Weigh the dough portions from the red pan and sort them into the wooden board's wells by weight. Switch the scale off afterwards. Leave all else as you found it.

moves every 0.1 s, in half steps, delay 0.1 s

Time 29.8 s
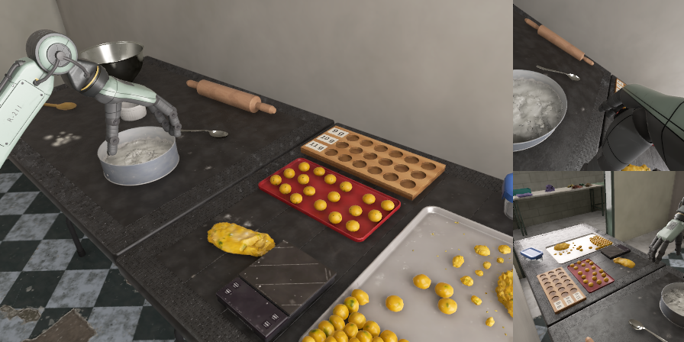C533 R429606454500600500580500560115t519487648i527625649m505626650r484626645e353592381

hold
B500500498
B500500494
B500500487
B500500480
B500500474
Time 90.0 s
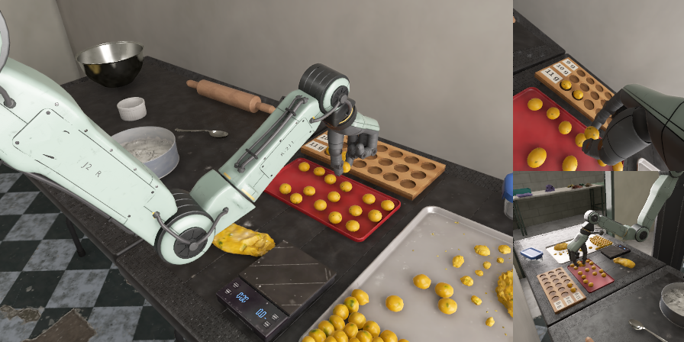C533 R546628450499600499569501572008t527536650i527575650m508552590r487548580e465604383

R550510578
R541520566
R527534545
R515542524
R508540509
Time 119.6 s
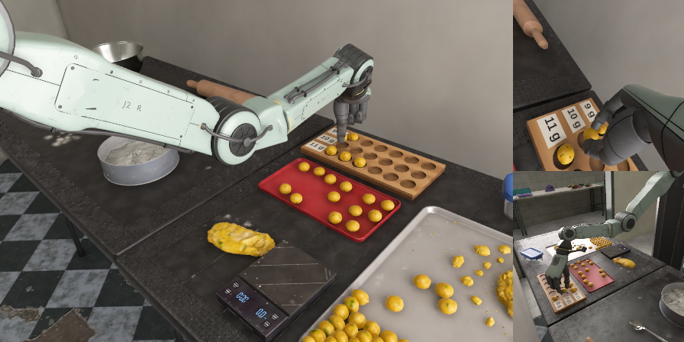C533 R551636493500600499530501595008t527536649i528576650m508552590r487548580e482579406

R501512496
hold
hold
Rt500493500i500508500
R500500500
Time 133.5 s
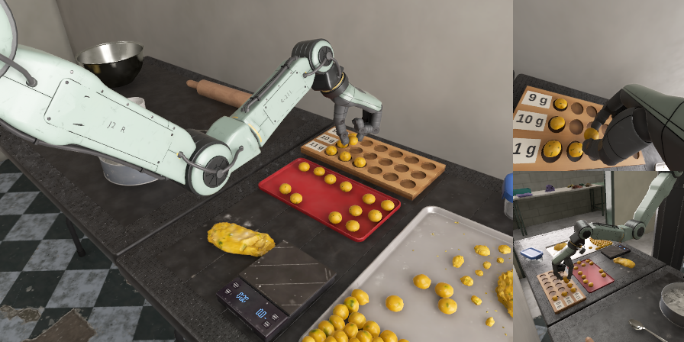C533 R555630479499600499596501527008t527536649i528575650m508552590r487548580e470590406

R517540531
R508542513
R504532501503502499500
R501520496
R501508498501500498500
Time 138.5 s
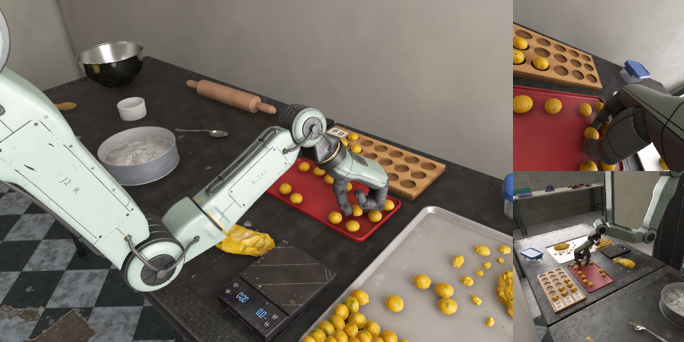C533 R545642423500600500599500512005t527540649i528576650m508552590r487548580e448614371

Rt500496500i499498499
hold
Ri500499500
hold
hold
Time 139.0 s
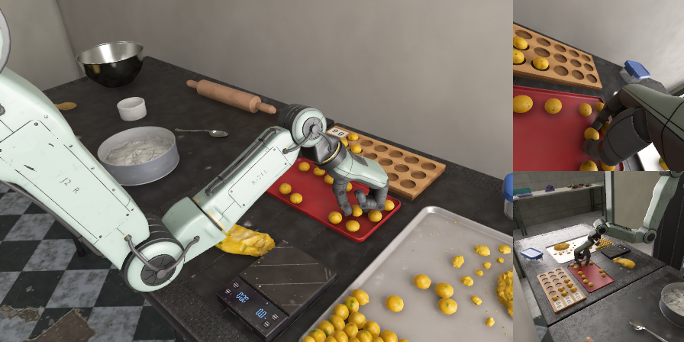C533 R545642423500600500599500512008t527536649i527575650m508552590r487548580e448614371

R500482500t501500500
R500464500
R500460500
R500466500
R500480500
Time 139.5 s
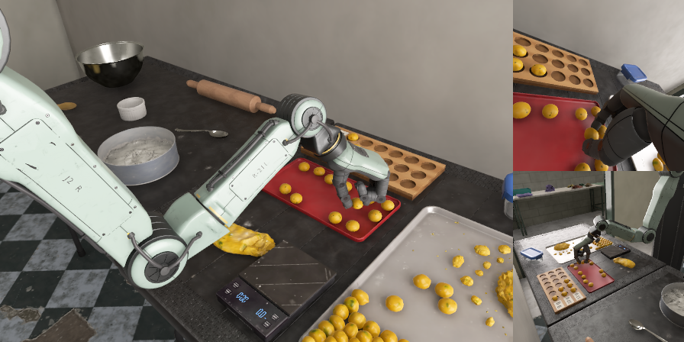C533 R545635423500600500599500512008t527536649i527575650m508552590r487548580e450613372

hold
hold
hold
R494486494500498500500
R484472484500492500500
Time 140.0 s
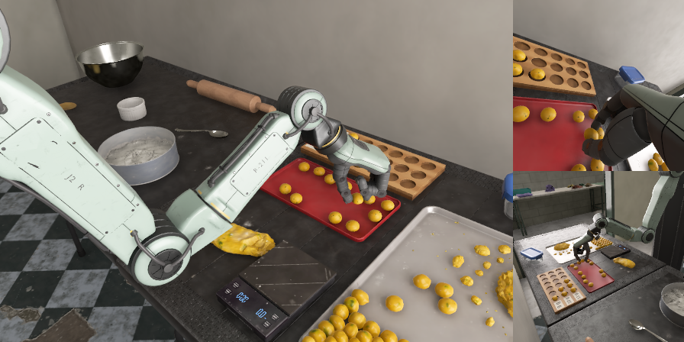C533 R544633423500600500599500512008t527536649i527575650m508552590r487548580e450613372

R466472463500484500500
R445480442500478500500
R433488428500472500500
R426496423499466502500
R424500423499462502500
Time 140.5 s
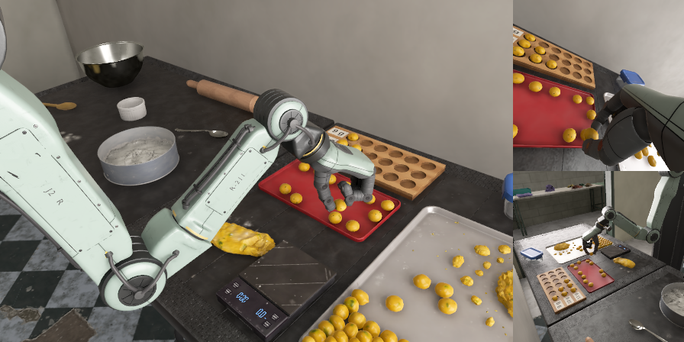C533 R529628407501600500594499535008t527536649i527575650m508552590r487548580e438618361

R426500423499462502500
R427502421499462502500
R427502421499464502500
R429508426499468502500
R437514435499472502500
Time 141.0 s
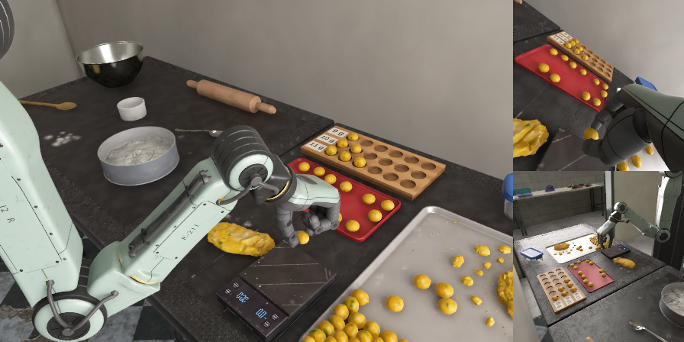C533 R509628386501600500577499564008t527536649i527575650m508552590r487548580e419619353

R452526448499478502500
R466534463499484502500
R482534479499490504500
R492530491497494501500
R498518499
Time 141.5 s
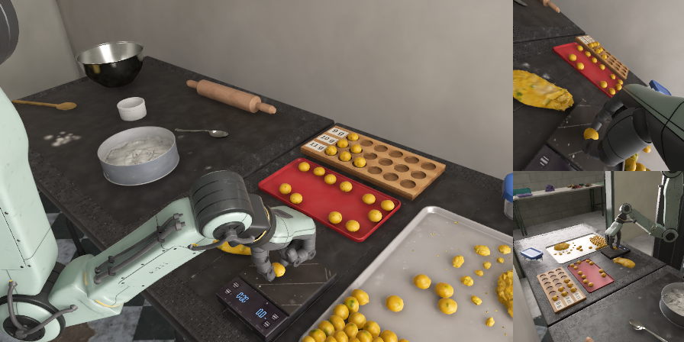C533 R501636378500600500567500574008t527536649i527575650m508552590r487548580e409619353

hold
hold
hold
Rt500493500i500508500
hold
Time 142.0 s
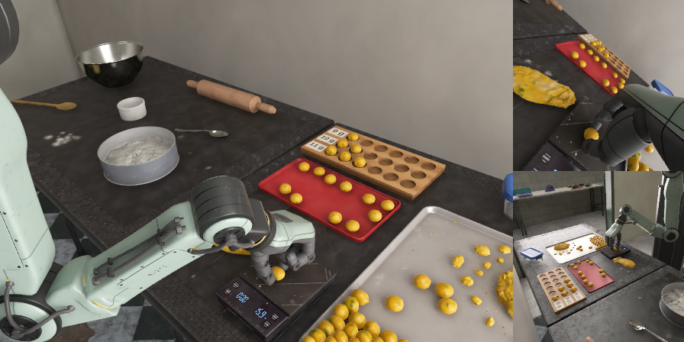C533 R501636378500600500567500574010t527535649i528577650m508552590r487548580e408619353

hold
hold
Rt500499500
hold
hold
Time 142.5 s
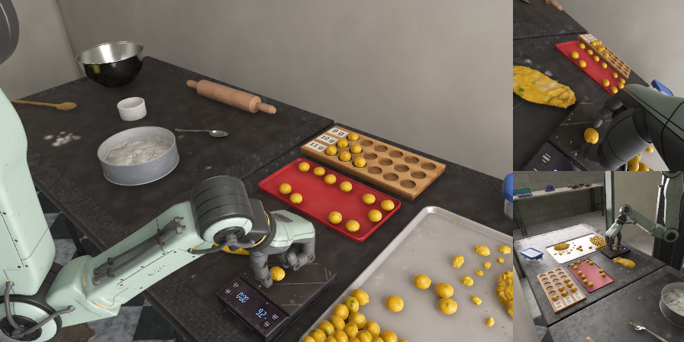C533 R501636378500600500567500574019t527529649i528583650m508552590r487548580e408619353

hold
hold
hold
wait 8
Rt500507500i500491500
hold
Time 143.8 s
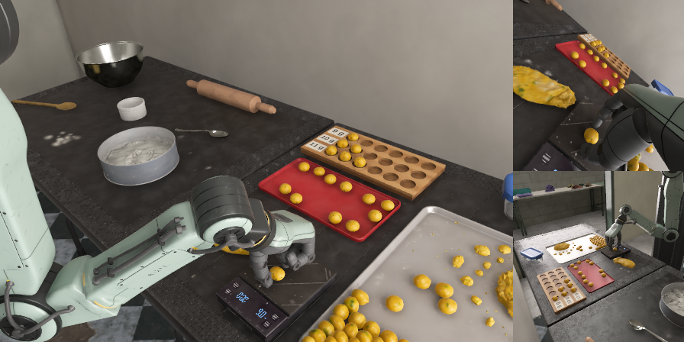C533 R501636378500600500567500574017t527530649i528582650m508552590r487548580e408619353

hold
hold
hold
hold
hold
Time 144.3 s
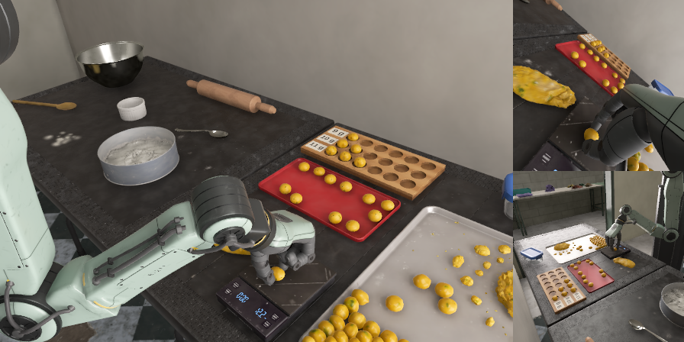C533 R501636378500600500567500574009t527536649i528575650m508552590r487548580e408619353

hold
hold
R500482500
R500464500
R501460498
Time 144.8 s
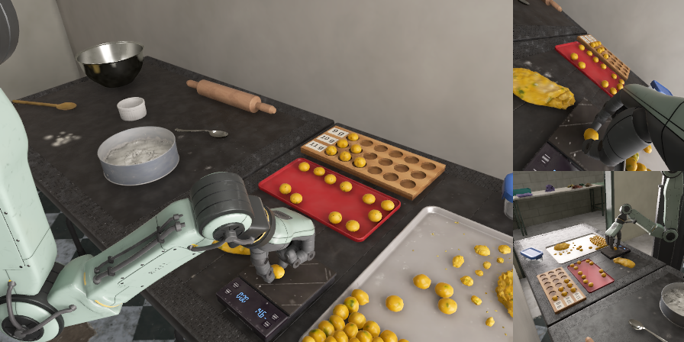C533 R501633378501600500567500574008t527536649i528575650m508552590r487548580e410619353

R501466498
R500480500
hold
hold
hold
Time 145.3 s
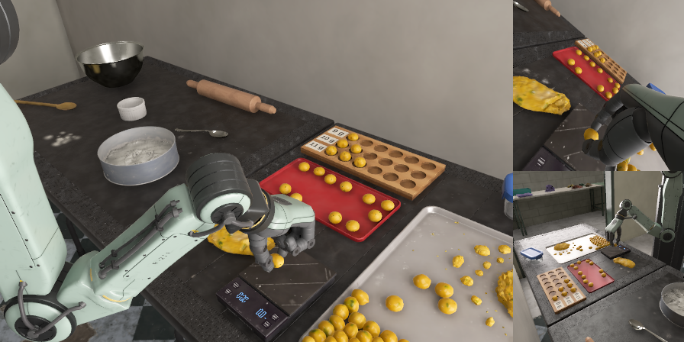C533 R501628378500600500567500574008t527536649i528575650m508552590r487548580e413619353

R508500513
R519498532500502500500
R529498552500506500500
R538498569502508501500
R547498583502510501500
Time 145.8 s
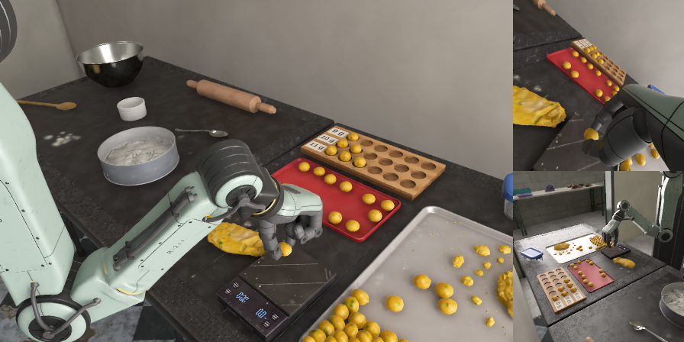C533 R507628388500600500569500572008t527536649i528575650m508552590r487548580e420619353

R550500590500512500500
R552500593501512498500
R552500593501514498500
R554498593503514499500
R554498593503514499500
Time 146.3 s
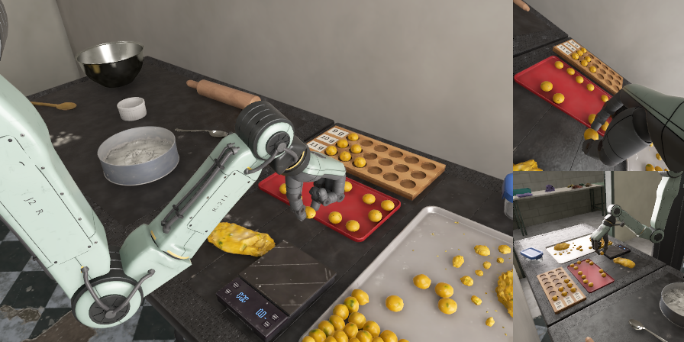C533 R521628414499600499578501563008t527536649i528575650m508552590r487548580e437618361

R552500593501516498500
R552500593501516498500
R552500593503516499500
R554498591503516497500
R554498591501516496500
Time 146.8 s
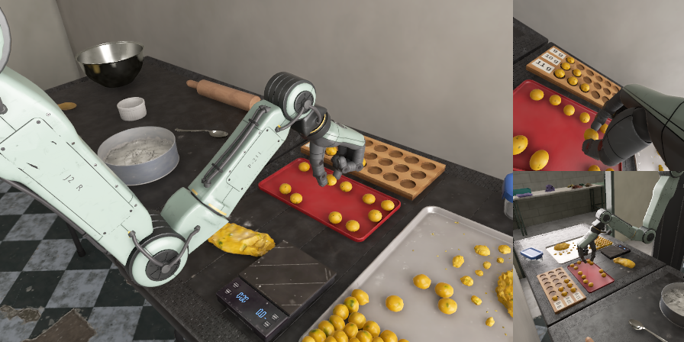C533 R536628439499600500586501551008t527536649i528575650m508552590r487548580e452612376

R552500591501516498500
R554500593503516499500
R554500593503516499500
R552500591501516498500
R550498586501514498500
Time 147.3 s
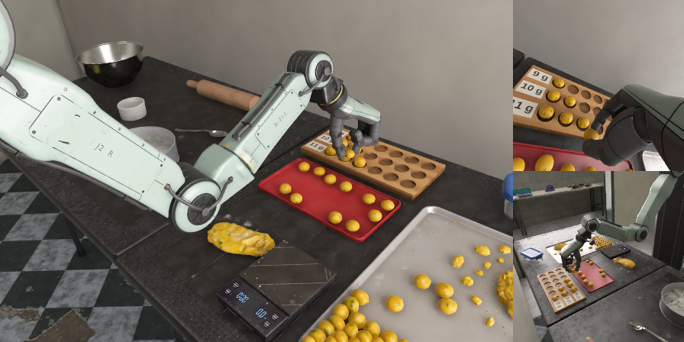C533 R550628465499600499593501537008t527536649i528575650m508552590r487548580e465599395

R545498580501512498500
R543500573501510498500
R541504566503508497500
R534510557503508497500
R530514550501506498500
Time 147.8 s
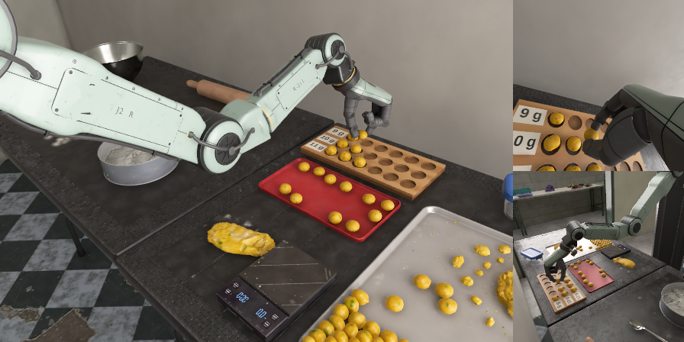C533 R561629485499600499596501528008t527536649i528575650m508552590r487548580e475582410

R527522540501506498500
R520536528
R511542516503504499500
R504536506
R501526498
